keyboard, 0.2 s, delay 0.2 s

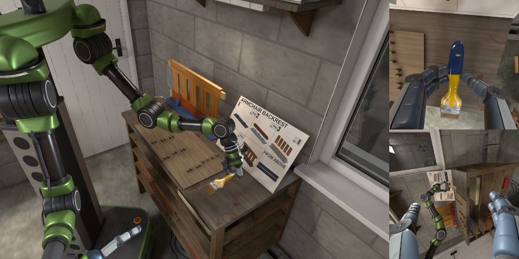R -179 683 378, 71 35 61, -31 93 -18, 126, tips 0 -75 146, 12 74 147, -12 74 147. L 164 805 786, 4 99 14, 55 10 -83, 17, tips 0 18 144, 12 -17 146, -12 -15 146. Base. Camera 901, 0 59 81, 100 0 0

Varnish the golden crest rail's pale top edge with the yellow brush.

L> a16 r24 w26 i5 q5 l2 x15
